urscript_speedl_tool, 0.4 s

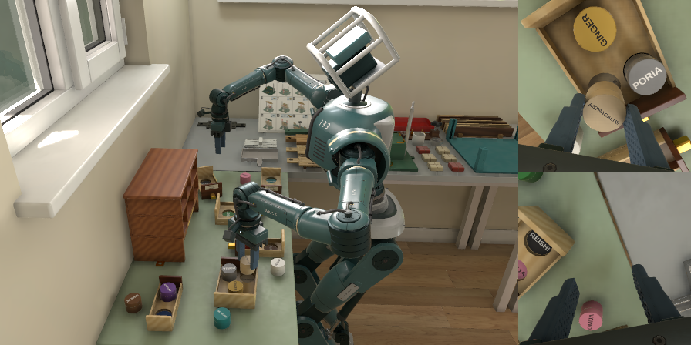R -146 730 1569, -1 100 0, 20 0 98, 56. L -23 777 933, 0 100 0, -70 0 71, 41. Base. Camera 851, 1 47 88, 100 -1 0

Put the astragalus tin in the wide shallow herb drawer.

speedl(in_tool([0.000, 0.000, 0.000, 0.00, 0.00, 0.00]), a=5) # right
rq_move(126) # right
speedl(in_tool([0.000, 0.001, 0.051, 0.00, 0.00, 0.00]), a=5) # left
rq_move(183) # left
set_base([0.000, 0.000, 0.000])
